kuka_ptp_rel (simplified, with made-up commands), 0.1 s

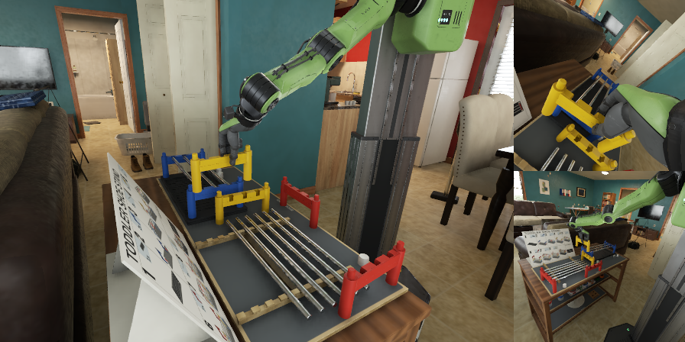R joints 32 45 28 -91 112, 312 -670 215, -10 -1 -100, -84 -53 9, 12, tips 15 38 125, 21 66 126, 3 65 130, -10 40 66. Torso joints 907. Base. Camera 1026 -649 441, -94 7 -34, 6 100 3

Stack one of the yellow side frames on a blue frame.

PTP_REL {A1 0.04, A2 -0.08, A3 0.08, A4 -0.08, A5 0.05}
GRIP(0.0)
SET_base({forward 0.1, left 0.0, turn_left -1.67})
